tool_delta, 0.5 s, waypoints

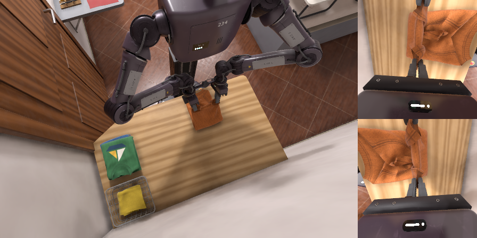R 102 1035 347, 28 89 -37, 31 -45 -84, 5. L 231 1035 395, 2 88 -47, -31 45 84, 5. Base. Camera 1159, 1 96 26, 100 -1 0

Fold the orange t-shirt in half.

R498441513514500502498 L498561513485500498498 B501500500
